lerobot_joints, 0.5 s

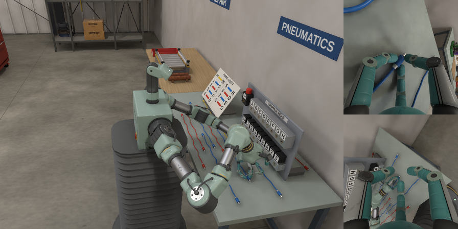R joints 59 79 -24 125 -138 115 0, 450 -427 331, 62 0 -79, -79 0 -62, 31, tips 0 -24 147, 20 12 146, -20 12 146. L joints 64 1 -81 53 -88 52 -72, 565 -193 17, 1 -77 -63, 0 -63 77, 18, tips 0 17 144, 15 -8 144, -15 -8 144. Torso joints 406. Base. Camera -142 -1183 1112, 19 83 -52, 98 -20 4
{"right_j1.pos": 59.3, "right_j2.pos": 79.5, "right_j3.pos": -23.9, "right_j4.pos": 124.7, "right_j5.pos": -137.5, "right_j6.pos": 114.7, "right_j7.pos": 0.4, "right_grip.pos": 22, "right_thumb_x.pos": 0.0, "right_thumb_y.pos": -23.6, "right_thumb_z.pos": 146.8, "right_index_x.pos": 20.3, "right_index_y.pos": 11.9, "right_index_z.pos": 146.1, "right_middle_x.pos": -20.3, "right_middle_y.pos": 11.8, "right_middle_z.pos": 146.1, "left_j1.pos": 64.2, "left_j2.pos": 0.5, "left_j3.pos": -81.3, "left_j4.pos": 52.8, "left_j5.pos": -87.9, "left_j6.pos": 52.0, "left_j7.pos": -71.7, "left_grip.pos": 12, "left_thumb_x.pos": 0.0, "left_thumb_y.pos": 17.2, "left_thumb_z.pos": 144.4, "left_index_x.pos": 14.8, "left_index_y.pos": -7.8, "left_index_z.pos": 144.2, "left_middle_x.pos": -14.7, "left_middle_y.pos": -7.6, "left_middle_z.pos": 144.2, "t1.pos": 406.3, "forward.pos": 0.0, "left.pos": 0.0, "turn_left.pos": 0.0}

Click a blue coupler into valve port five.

{"right_j1.pos": 59.3, "right_j2.pos": 79.5, "right_j3.pos": -23.9, "right_j4.pos": 124.7, "right_j5.pos": -137.5, "right_j6.pos": 114.7, "right_j7.pos": 0.4, "right_grip.pos": 22, "right_thumb_x.pos": 0.0, "right_thumb_y.pos": -23.3, "right_thumb_z.pos": 146.7, "right_index_x.pos": 20.6, "right_index_y.pos": 12.0, "right_index_z.pos": 146.3, "right_middle_x.pos": -20.6, "right_middle_y.pos": 12.1, "right_middle_z.pos": 146.3, "left_j1.pos": 64.2, "left_j2.pos": 0.4, "left_j3.pos": -81.3, "left_j4.pos": 52.3, "left_j5.pos": -87.7, "left_j6.pos": 52.0, "left_j7.pos": -72.2, "left_grip.pos": 0, "left_thumb_x.pos": 0.0, "left_thumb_y.pos": 7.2, "left_thumb_z.pos": 140.4, "left_index_x.pos": 0.5, "left_index_y.pos": 0.0, "left_index_z.pos": 136.8, "left_middle_x.pos": 0.5, "left_middle_y.pos": 0.3, "left_middle_z.pos": 136.8, "t1.pos": 406.2, "forward.pos": 0.1, "left.pos": 0.1, "turn_left.pos": 0.0}
